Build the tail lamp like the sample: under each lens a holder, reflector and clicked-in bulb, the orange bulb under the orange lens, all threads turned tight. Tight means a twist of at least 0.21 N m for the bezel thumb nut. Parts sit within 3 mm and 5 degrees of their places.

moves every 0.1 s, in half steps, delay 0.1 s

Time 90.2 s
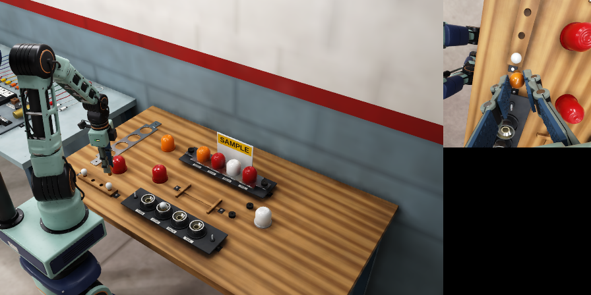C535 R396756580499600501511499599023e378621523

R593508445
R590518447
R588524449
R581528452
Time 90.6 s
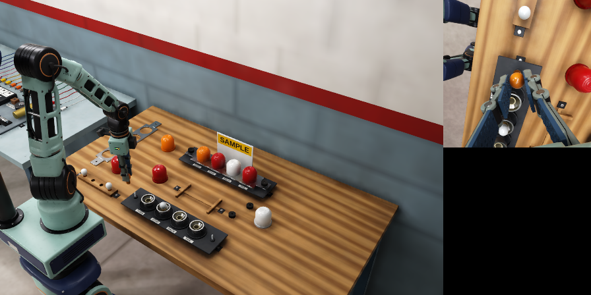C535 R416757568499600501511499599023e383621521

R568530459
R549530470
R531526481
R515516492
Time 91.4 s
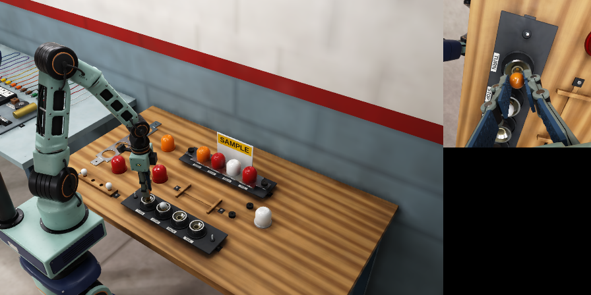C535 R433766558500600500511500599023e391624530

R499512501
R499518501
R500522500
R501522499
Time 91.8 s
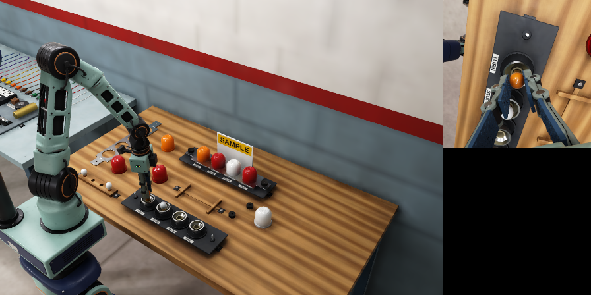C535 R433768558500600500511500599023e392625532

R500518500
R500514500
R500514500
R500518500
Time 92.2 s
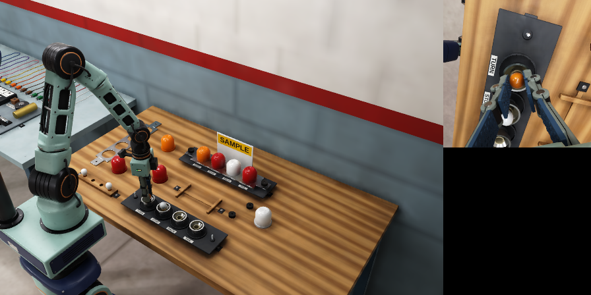C535 R433771558500600500511500599023e394626535

R500522500
R500522500
hold
hold
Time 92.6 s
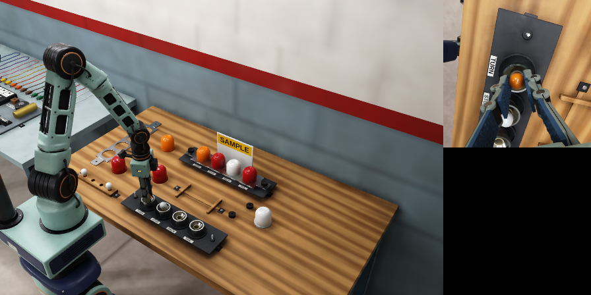C535 R433772558500600501511499599023e395627536

hold
R500510500
R500504500499500501514
R499502499
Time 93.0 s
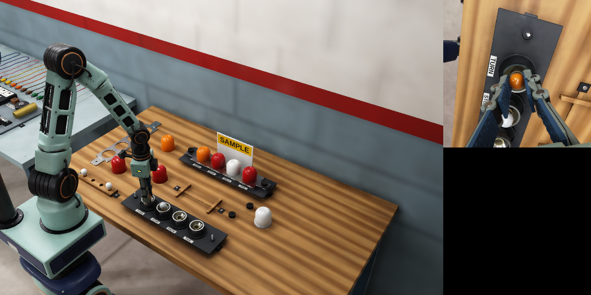C535 R433772558500600500511500599024e394627536

hold
hold
R499498501500498500500
R497474503
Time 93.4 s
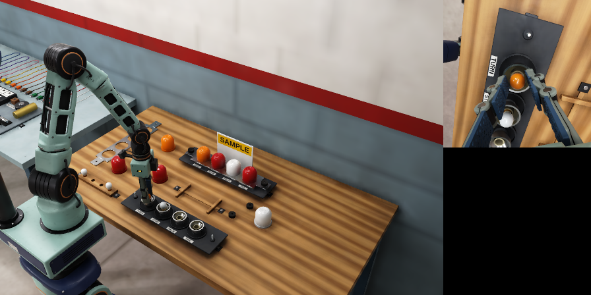C535 R433772558500600500511500599036e394627536

R490448506500496500508
R460446525500490500500
R431460546500486500500
R412478557500482500500
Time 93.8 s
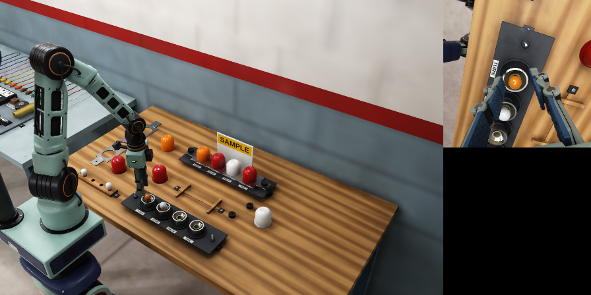C535 R427763562500600500505500600044e389623528

R406488560500482500500
R407496558499482501500
R407500558500482503500
R409504560501482501500
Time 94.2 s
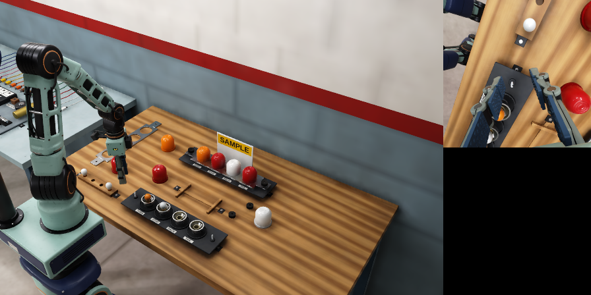C535 R407760575501600499491501600044e381622526

R407506558501482501500
R409510557501482501500e465512533
R407512558501482501500
R407514558501482501500
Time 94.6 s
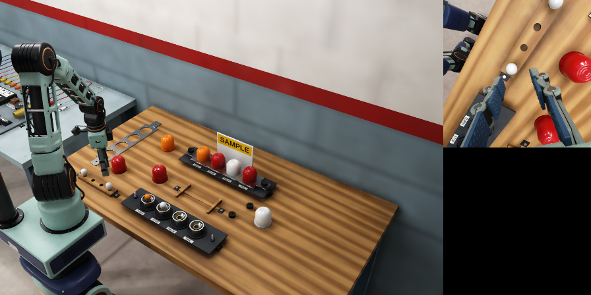C535 R386762587501600500478501597044e375624532

R410516558501482501500
R415520554501482501500
R423522549501484501500
R440526538503488503500
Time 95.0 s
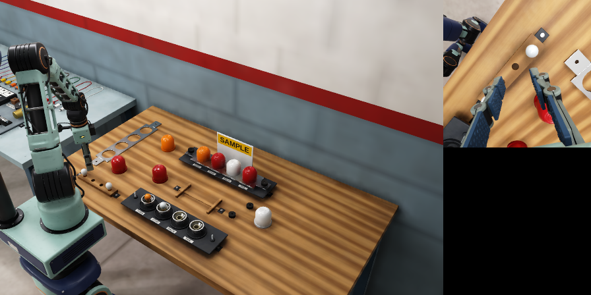C535 R367766600501600499464501593044e366629542

R459526526501492501500
R479516513501494501500
R494506505
hold
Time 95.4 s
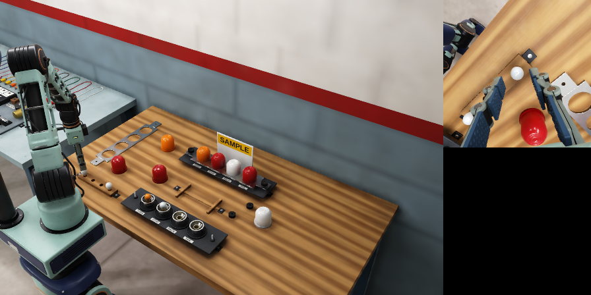C535 R359770605500600500459500591044e362633548

hold
R501520499
R501538499
R501540499
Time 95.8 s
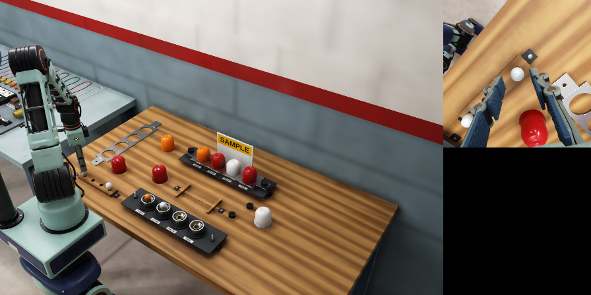C535 R360773604500600500459500591044e362634549

R500530500
R500518500
R501508501
hold
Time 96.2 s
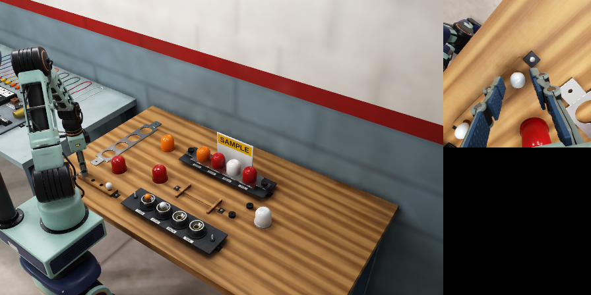C535 R360779605500600500459500591044e361637554

R500500500
R500500500500500500474
hold
hold
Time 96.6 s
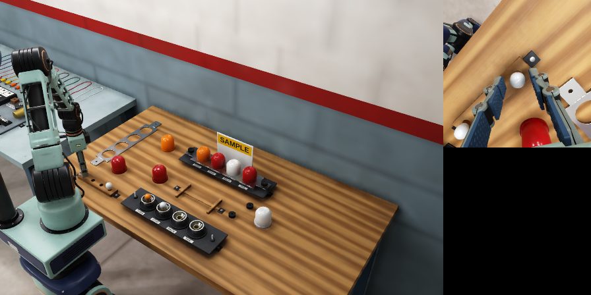C535 R360779605500600500459500591038e361637554

hold
hold
hold
R500498500500500500495
hold
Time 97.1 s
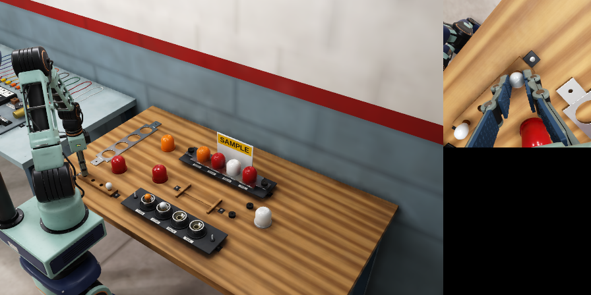C535 R360779605500600500459500591022e361637554

R500500500
hold
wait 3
R503472497
R510446494
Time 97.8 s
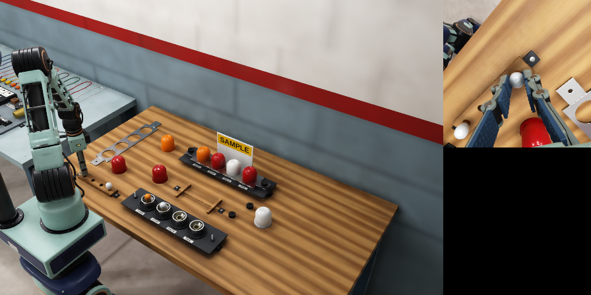C535 R360778605500600500459500591022e361637554

R538440474
R565450456
R583460445
R586468443
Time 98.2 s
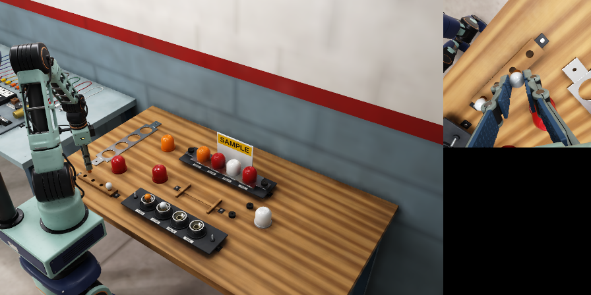C535 R370766598499600501459499591022e367629543

R586472443
R587474444
R588476443
R588478443
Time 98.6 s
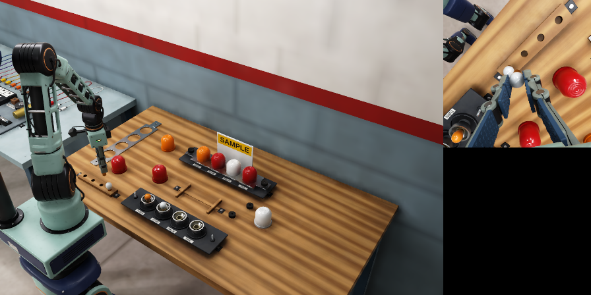C535 R389760585499600501459499591022e376623531

R587482441
R588484443
R588484443
R590486442
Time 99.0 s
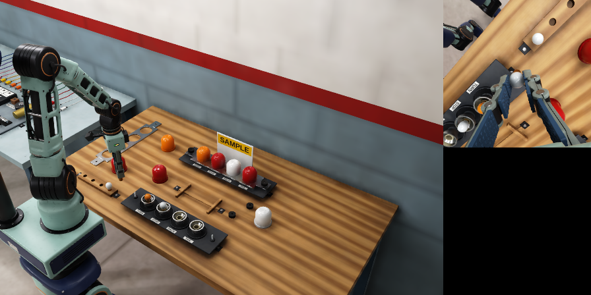C535 R408756572499600501459499591022e382621521

R591488440
R590490442
R588494443
R593498442
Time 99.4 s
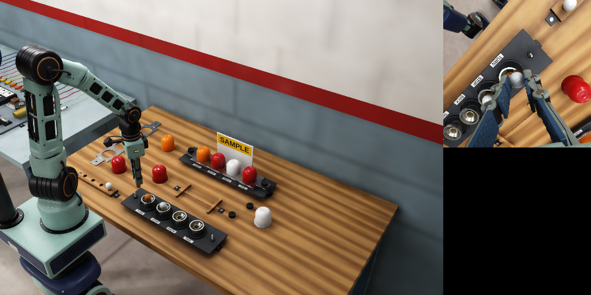C535 R428753559499600501459499591022e385620516

R593500442
R590504442
R588512443e536514540
R585520446e547520547
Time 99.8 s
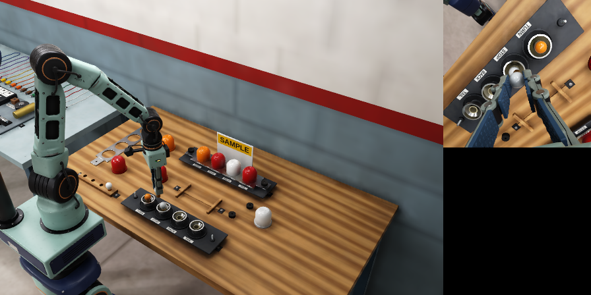C535 R448754546499600501459499591022e391621519

R575532452e556522542
R563542457e559526536
R540544473499500499500e549524528
R519540488
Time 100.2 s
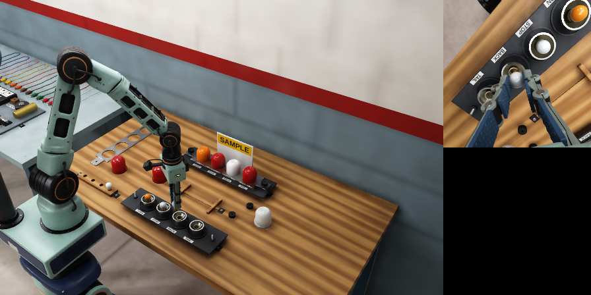C535 R464762535499600500459499591022e406628530

R506524498
hold
hold
hold
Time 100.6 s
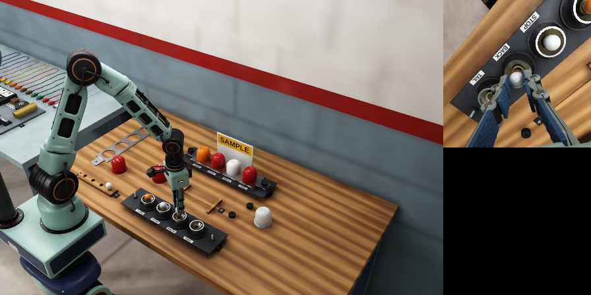C535 R465765535500600500459500591022e408629531

R501506501
R500512503
R500518503
R500522500
